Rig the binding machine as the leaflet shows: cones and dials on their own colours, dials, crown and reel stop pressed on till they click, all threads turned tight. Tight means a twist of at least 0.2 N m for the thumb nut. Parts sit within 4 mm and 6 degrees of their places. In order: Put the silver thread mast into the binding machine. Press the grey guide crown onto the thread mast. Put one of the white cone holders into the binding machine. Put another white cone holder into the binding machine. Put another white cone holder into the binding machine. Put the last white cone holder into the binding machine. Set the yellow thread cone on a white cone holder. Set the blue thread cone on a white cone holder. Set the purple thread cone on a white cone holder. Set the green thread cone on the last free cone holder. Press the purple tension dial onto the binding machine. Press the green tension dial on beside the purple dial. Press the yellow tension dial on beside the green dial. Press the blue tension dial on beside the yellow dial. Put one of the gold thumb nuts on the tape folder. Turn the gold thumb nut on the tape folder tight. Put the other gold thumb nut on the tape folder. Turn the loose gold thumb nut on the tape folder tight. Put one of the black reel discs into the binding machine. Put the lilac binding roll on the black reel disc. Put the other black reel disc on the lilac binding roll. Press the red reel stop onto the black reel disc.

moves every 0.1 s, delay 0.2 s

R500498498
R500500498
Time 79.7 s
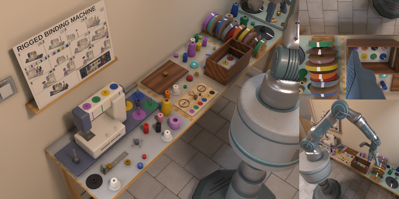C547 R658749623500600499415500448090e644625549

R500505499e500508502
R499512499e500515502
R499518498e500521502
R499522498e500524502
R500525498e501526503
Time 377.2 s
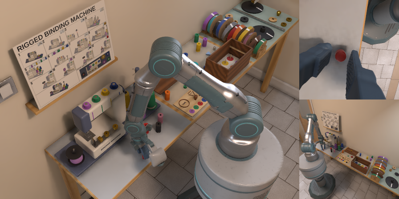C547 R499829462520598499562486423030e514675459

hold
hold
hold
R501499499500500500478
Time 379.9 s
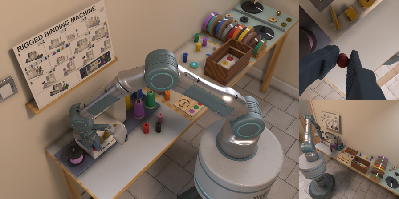C547 R442798455515598513599487490018e510679448

R469503503501489500500
R481502502501494500500
R493501501500497501500
R499500500500499501500
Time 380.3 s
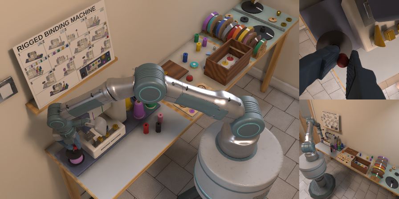C547 R423797456512598516598486512018e502693448

hold
hold
R501504500501500500500
R501510500502500500500
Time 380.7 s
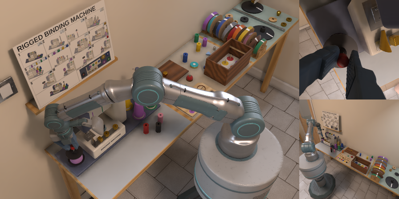C547 R421798456511598516598486515018e501695448

R501514500
R502514500
R502515500
R501515499
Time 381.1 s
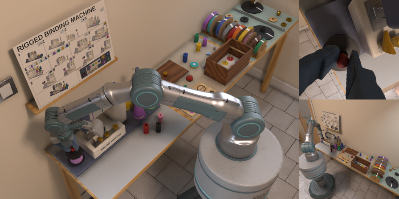C547 R421802456512598518598485515018e500697447

R501513499
R501512499500500500500
R501508499
R501504499
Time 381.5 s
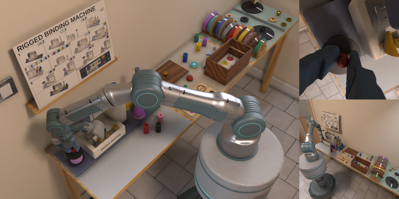C547 R421804457511598518598487515018e499699447

R501500498
R501496498
R501495498
hold
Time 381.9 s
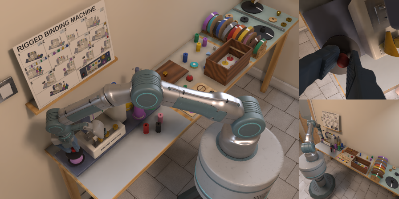C547 R421804457512598518598486515018e499699447

hold
R502498500500500500500
hold
hold
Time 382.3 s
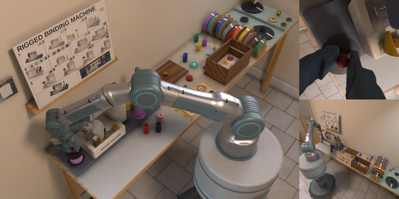C547 R421804457512598518598485515018e499698447

hold
R502498499500500500511
hold
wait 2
R502495499500500501500
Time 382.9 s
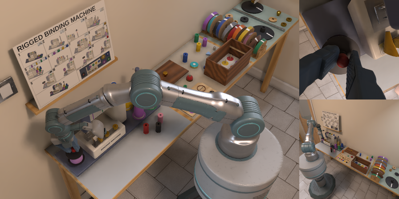C547 R421804457512598518598485514023e499698447

R503487497
R508478491500500501504
R519471480
R532467470500500500517
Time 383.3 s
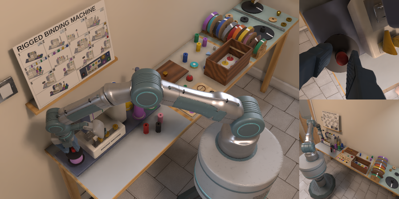C547 R421802456511598518598486514029e500696447

R543469462
R549474459
R548479460
R542483465
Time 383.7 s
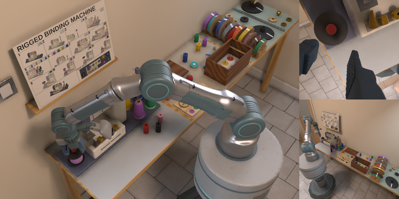C547 R432790445511598518598487514050e509681442

R530489475
R518493486
R508497495
hold
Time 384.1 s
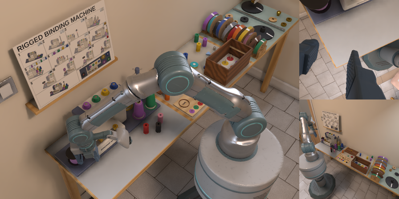C547 R449783431510598518598487515050e521668435

hold
hold
hold
hold
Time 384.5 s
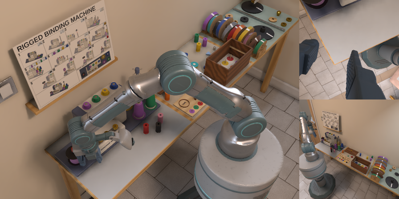C547 R451783430511598518598486514050e522667435

hold
hold
hold
hold
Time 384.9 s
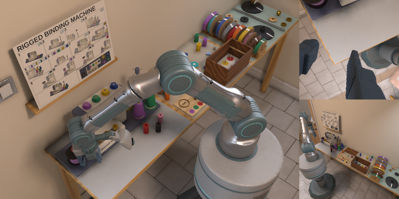C547 R451783430511598518598486514050e522667435

hold
hold
hold
hold
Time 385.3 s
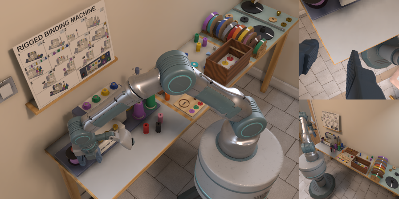C547 R451783430511598518598486514050e522668435

done
